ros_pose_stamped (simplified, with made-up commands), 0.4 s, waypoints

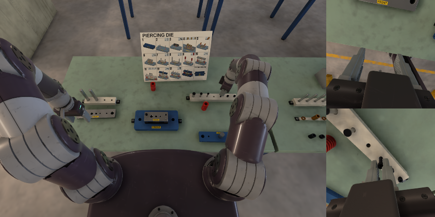R 552 -364 926, 0 0 -100, 86 -51 0, 12. L 328 376 1054, -1 0 -100, 0 -100 0, 63. Base. Head -1 61. Camera 9 -1 1726, 48 -1 -88, -1 -100 0
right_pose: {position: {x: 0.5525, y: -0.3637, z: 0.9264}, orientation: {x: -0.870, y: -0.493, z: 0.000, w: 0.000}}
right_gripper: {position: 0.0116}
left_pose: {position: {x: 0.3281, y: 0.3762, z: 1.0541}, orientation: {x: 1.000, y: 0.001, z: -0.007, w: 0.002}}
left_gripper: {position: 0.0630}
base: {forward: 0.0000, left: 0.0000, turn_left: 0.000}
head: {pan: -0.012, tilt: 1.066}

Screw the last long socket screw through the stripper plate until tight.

right_pose: {position: {x: 0.5446, y: -0.3441, z: 0.9768}, orientation: {x: -0.834, y: -0.552, z: -0.002, w: -0.002}}
right_gripper: {position: 0.0001}
left_pose: {position: {x: 0.3281, y: 0.3759, z: 1.0543}, orientation: {x: 1.000, y: 0.001, z: -0.007, w: 0.002}}
base: {forward: -0.0005, left: 0.0001, turn_left: 0.000}
head: {pan: -0.013, tilt: 1.066}
